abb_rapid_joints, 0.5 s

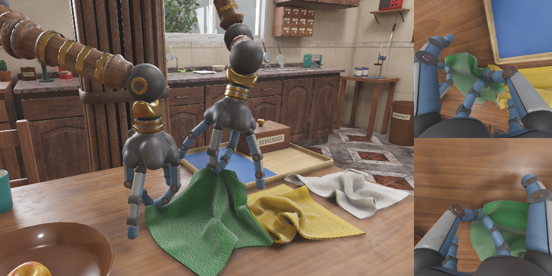R joints 43 41 -106 79 42 -71 3, 575 -121 33, 0 1 -100, 66 76 0, 2, tips 0 -12 174, 115 0 177, 0 10 173, -116 0 177. L joints 47 24 -83 85 37 -78 -26, 591 47 93, 1 -28 -96, -51 82 -25, 6, tips 0 15 175, 115 0 177, -3 -11 174, -116 0 177. Torso joints 608. Base. Camera 1167 -307 389, -83 47 -30, 49 87 0
T_ROB_R: MoveAbsJ [43.1,40.9,-106.2,79.2,41.6,-70.9,3.0], vmax, fine, tool0;
T_ROB_R: g_MoveTo 2.2;
T_ROB_R: Set_thumb [0.0,-12.2,174.4];
T_ROB_R: Set_index [115.3,0.0,177.1];
T_ROB_R: Set_middle [0.5,9.5,173.1];
T_ROB_R: Set_ring [-116.1,0.0,176.9];
T_ROB_L: MoveAbsJ [46.9,23.6,-83.1,85.0,36.6,-78.2,-25.8], vmax, fine, tool0;
T_ROB_L: g_MoveTo 5.8;
T_ROB_L: Set_thumb [0.0,14.6,175.3];
T_ROB_L: Set_index [115.1,0.3,176.9];
T_ROB_L: Set_middle [-2.5,-10.8,174.1];
T_ROB_L: Set_ring [-116.3,0.4,177.0];
Set_torso [608.1];
Set_base [0.0,0.0,0.0];

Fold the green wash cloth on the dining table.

T_ROB_R: MoveAbsJ [49.6,42.8,-108.8,88.1,41.5,-73.2,2.1], vmax, fine, tool0;
T_ROB_R: g_MoveTo 0.0;
T_ROB_R: Set_thumb [0.0,-8.5,172.8];
T_ROB_R: Set_index [116.3,0.0,177.1];
T_ROB_R: Set_middle [0.5,2.7,169.0];
T_ROB_R: Set_ring [-116.3,0.0,176.9];
T_ROB_L: MoveAbsJ [47.3,22.5,-85.0,89.6,31.3,-81.0,-20.9], vmax, fine, tool0;
T_ROB_L: g_MoveTo 0.0;
T_ROB_L: Set_thumb [0.0,9.2,172.3];
T_ROB_L: Set_index [115.2,0.3,176.9];
T_ROB_L: Set_middle [-0.3,-2.7,169.1];
T_ROB_L: Set_ring [-115.1,0.4,176.8];
Set_base [0.0,-0.1,0.0];
